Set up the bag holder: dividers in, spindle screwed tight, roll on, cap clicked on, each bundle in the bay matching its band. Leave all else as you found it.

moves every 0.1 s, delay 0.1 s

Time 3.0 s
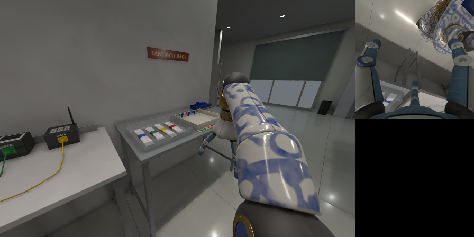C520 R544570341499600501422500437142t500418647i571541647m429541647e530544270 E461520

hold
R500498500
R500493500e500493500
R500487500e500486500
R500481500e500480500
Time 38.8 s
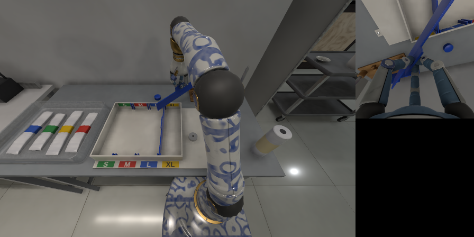C552 R500595379500600508427494568000t500490645i505504645m495504644e520539294 E500552

R461500468497482500500
R462500469497482500500
R462500469497482500500
R461500469496482500500
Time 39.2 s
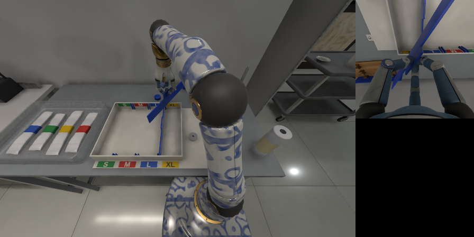C552 R484596366499600505412497547000t500490645i505504645m495504644e519538289 E500552

R462500469496482500500
R462501469497482501500
R462503469497481501500
R463506469497482501500
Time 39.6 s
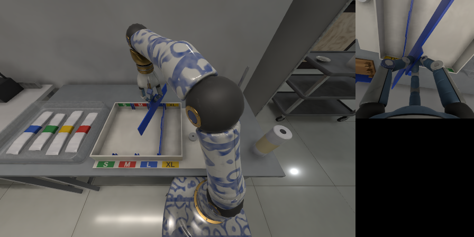C552 R468596352499600500402499522000t500490645i505504645m495504644e516538286 E500552

R468512474497485501500
R475517480498488501500
R486517489
R495514495499498500500
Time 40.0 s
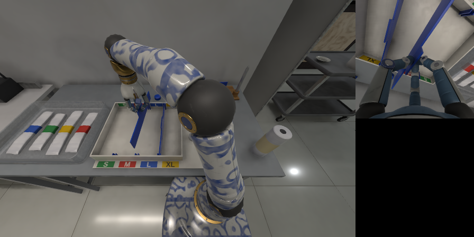C552 R456601343499600497400499503000t500490645i505504645m495504644e513538286 E500552

R500508499
R501504500
R500501500500500501500
hold
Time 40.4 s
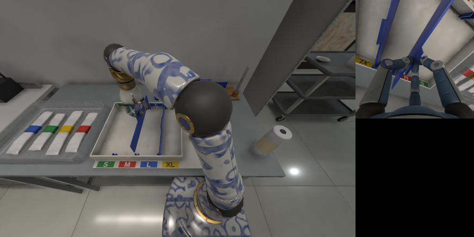C552 R455605342499600496400499501000t500490645i505504645m495504644e512539286 E500552

hold
R501502500500499501500
R501504498501499503500
R501507498
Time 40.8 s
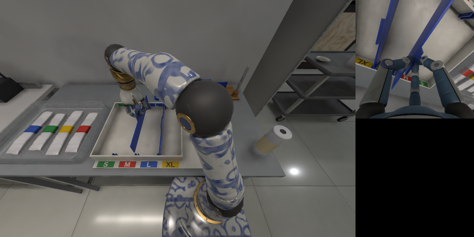C552 R455606342497600496400497500000t500490645i505504645m495504644e513538285 E500552

R501509499500500502500
R500508502500500501500
R501505504
R501503503501500500500
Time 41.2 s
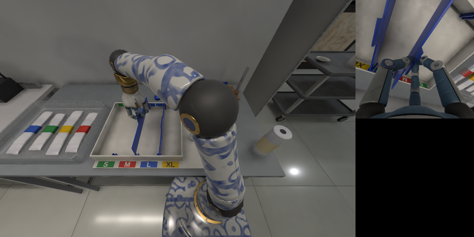C552 R455609342494600497400494500000t500490645i505504645m495504644e514538285 E500552

R500504502502500500500
R500505500503500500500
R500507499504500500500
R500512498
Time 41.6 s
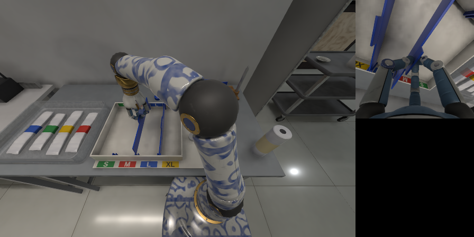C552 R455611342495600499400495500000t500490645i505504645m495504644e514537284 E500552

R500517499
R500520499e495501499
R500520499
R500516500
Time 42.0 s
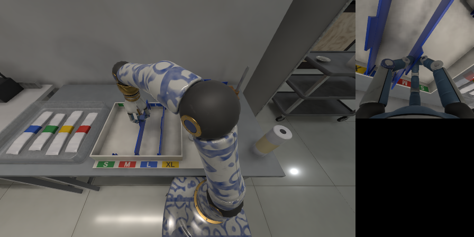C552 R455618341495600501400495500000t500490645i505504645m495504644e513538284 E500552

R501512501
R500507500
R500504500
hold
